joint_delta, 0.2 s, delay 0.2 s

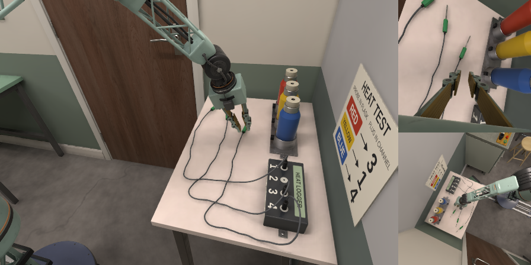R joints -36 59 79 8 20 111, 880 627 108, 28 26 -93, 95 8 30, 26. Torso joints 257. Camera 945 -158 731, -24 73 -64, 96 26 -7

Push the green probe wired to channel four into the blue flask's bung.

R526544441788584380500
